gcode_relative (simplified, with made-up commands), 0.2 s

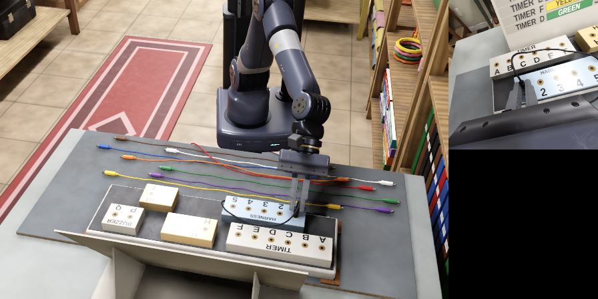R 698 71 213, 68 -16 -71, -22 -98 1, 10. Base. Camera 1468 -109 1022, -77 2 -64, 2 100 1

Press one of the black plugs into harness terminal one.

G91 G1 X0.0 Y0.0 Z0.0 A0.0 B0.0 C0.0 S0.5
